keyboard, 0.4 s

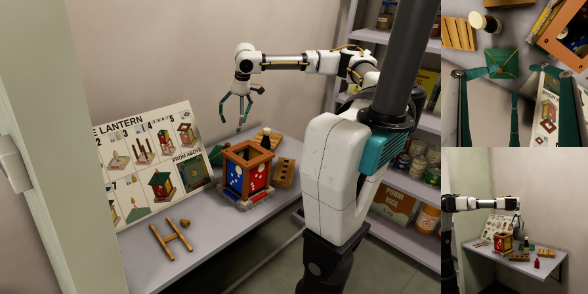R 67 575 1180, -9 99 10, -76 0 -65, 81, tips 0 -47 200, 38 23 199, -42 25 200. Base. Camera 808, 0 50 86, 100 -1 0

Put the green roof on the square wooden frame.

> a12 f67 w57 i2 q1 j2 x35 thumb 0 13 0 index -10 -6 0 middle 14 -8 0
